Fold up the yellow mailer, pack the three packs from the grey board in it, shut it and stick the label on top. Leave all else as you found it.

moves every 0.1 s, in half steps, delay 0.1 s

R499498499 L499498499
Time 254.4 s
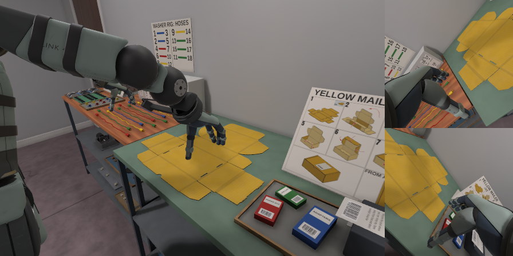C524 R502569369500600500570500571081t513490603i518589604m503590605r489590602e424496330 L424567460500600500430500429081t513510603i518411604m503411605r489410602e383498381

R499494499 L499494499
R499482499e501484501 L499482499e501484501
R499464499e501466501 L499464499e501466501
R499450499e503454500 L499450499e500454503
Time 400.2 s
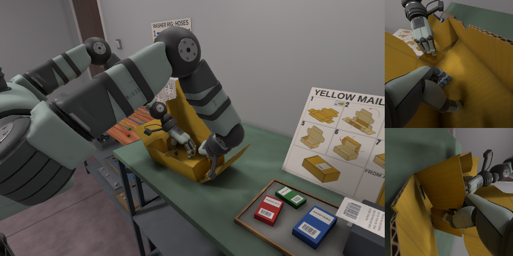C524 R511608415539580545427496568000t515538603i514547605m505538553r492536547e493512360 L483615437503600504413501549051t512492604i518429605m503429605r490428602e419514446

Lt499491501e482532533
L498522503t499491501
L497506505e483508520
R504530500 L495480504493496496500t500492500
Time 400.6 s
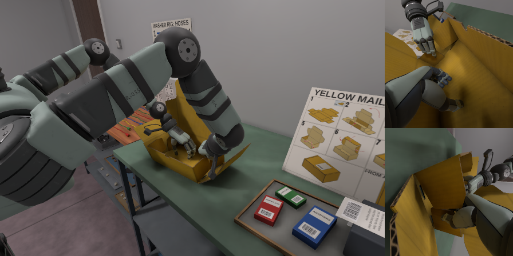C524 R511608415538580546427496568000t515538603i514547605m505539552r492536547e493512360 L482614437503600503413501549048t511489605i518429605m503429605r490428602e415515449

L495442501490486494500
L489412498491476492500t501504499
R503528499 L485406493490472494500t502507499
L482422487492470493500t502507500
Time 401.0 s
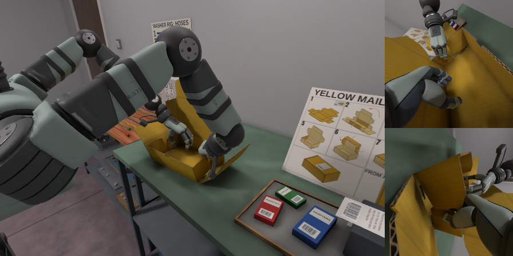C524 R511608415538580545427496568000t515538603i514547605m505539552r492536547e493511360 L481602437507600499408507538045t511486605i518429605m503429605r490428602e409507450

L479444480494466491500t501505500
L477462472496464491500
L476472467497464489500t500501500
L474478466497464489500
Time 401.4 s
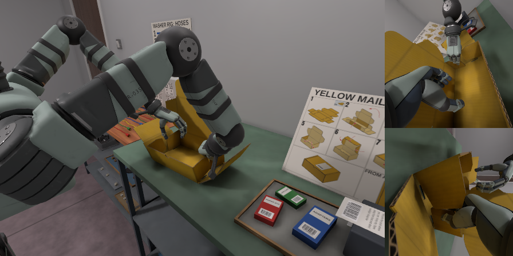C524 R511608416538580545427496568000t515538603i514547605m505539552r492536547e493511360 L475590431515599498402515511051t513492604i518429605m503429605r490428602e399494446

L473486463497464489500
L477494460499464490500
L483506459500464493500
L489516460501464494500
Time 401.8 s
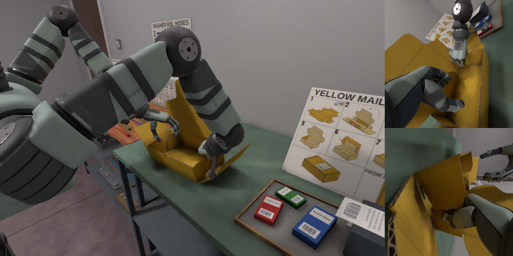C524 R511608416538580545427496568000t515538603i514547605m505539552r492536547e493511360 L471587424522597501403522488051t513492604i518429605m503429605r490428602e400489441

L493528461500464496500e583496391
L503538469500466496500e589518393
L512552484499470497500e586546428
L520550503499476497500e565556478
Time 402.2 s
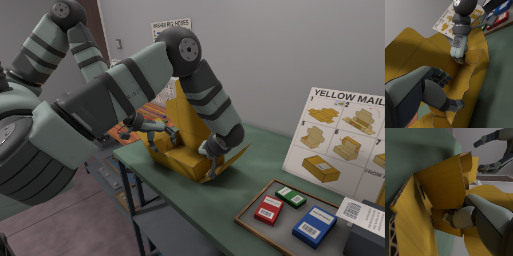C524 R511608416538580546427496568000t515539603i514547605m505539552r492536547e493511360 L470594417525597508410526466051t513492604i518429605m503429605r490428602e415488421

L520532517500484500500e533546523
L522514525500490500500e508528537
L523504531500494500500e497514536
L521502527500496500500
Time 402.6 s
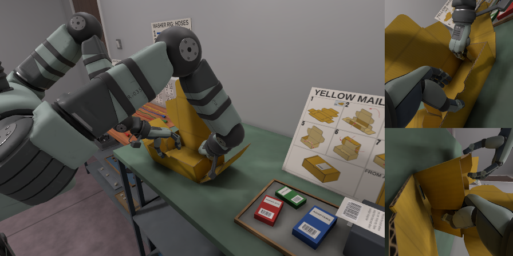C524 R511608416538580545427496568000t515538603i514547605m505539552r492536547e492511360 L475599421524596510414526456052t513493604i518429605m503429605r490428602e423498423

L513502517
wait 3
Lt499498500
hold
L502502504
L501504505
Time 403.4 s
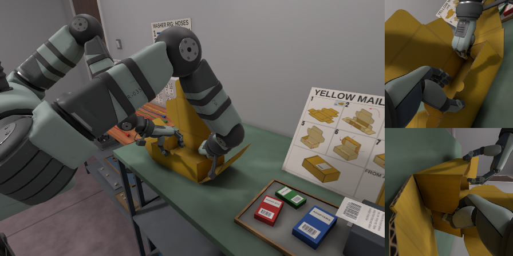C524 R511608416538580545427496568000t515538603i514547605m505539552r492536547e493511360 L476599423524596510415526455052t513493604i518429605m503429605r490428602e423498425

hold
Lt498498500
hold
Lt498497500
R503528499499500497500
R503528499504500493500
